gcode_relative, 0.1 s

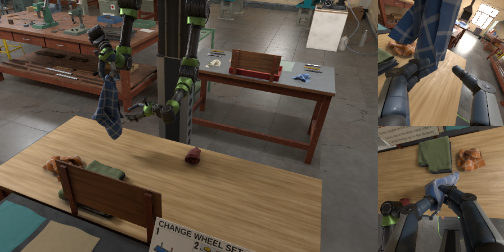R 608 -62 1242, 46 16 -88, 2 -99 -16, 0, tips 0 -7 145, 12 3 147, -12 3 147. L 545 15 1029, 29 -91 -29, -89 -37 26, 44, tips 0 31 145, 12 -30 147, -12 -30 146. Base. Camera 1743 806 1832, -80 -29 -53, -36 93 3

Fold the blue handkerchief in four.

T1 G91 G1 X0.8 Y0.5 Z0.2 A0.0 B0.0 C1.1 S0.0
T2 G91 G1 X-0.2 Y-0.7 Z-0.4 A-0.2 B0.8 C-0.3 S44.7
